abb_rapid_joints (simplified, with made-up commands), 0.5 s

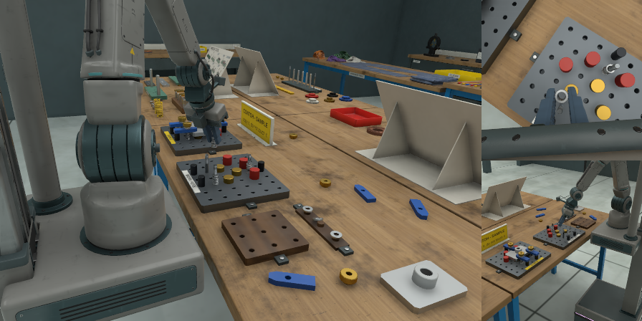R joints -75 14 -27 136 4 7 10, 353 311 124, 35 25 -90, 58 -81 0, 17. Torso joints 541. Base. Camera 10 -590 460, 40 83 -39, 91 -42 3
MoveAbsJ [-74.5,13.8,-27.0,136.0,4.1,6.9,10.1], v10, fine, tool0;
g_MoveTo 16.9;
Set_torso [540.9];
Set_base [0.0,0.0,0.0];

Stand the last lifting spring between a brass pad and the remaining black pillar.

MoveAbsJ [-86.8,11.9,-36.1,139.8,-6.5,6.9,25.7], v100, fine, tool0;
g_MoveTo 0.0;
